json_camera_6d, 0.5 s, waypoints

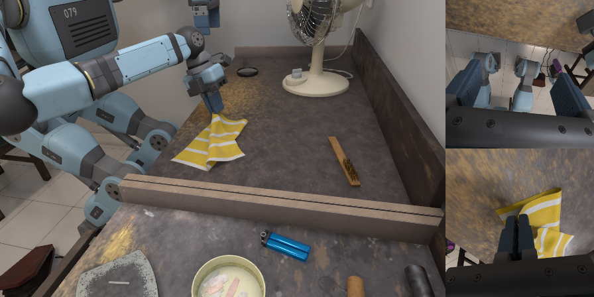R -18 -109 741, 37 85 37, 81 -9 -58, 3. L -41 -355 813, 8 83 55, -25 55 -80, 94. Camera 357, -8 -83 -55
{"right": {"position": [-0.018, -0.109, 0.741], "rotation": [0.459, -0.517, 0.722, 0.808, -0.094, -0.582], "gripper": 0.003}, "left": {"position": [-0.041, -0.355, 0.813], "rotation": [0.965, 0.077, -0.252, -0.252, 0.547, -0.798], "gripper": 0.094}}

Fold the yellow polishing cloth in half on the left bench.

{"right": {"position": [-0.016, -0.102, 0.749], "rotation": [0.459, -0.515, 0.724, 0.820, -0.069, -0.569], "gripper": 0.006}, "left": {"position": [-0.041, -0.355, 0.813], "rotation": [0.965, 0.077, -0.252, -0.252, 0.547, -0.798], "gripper": 0.094}}
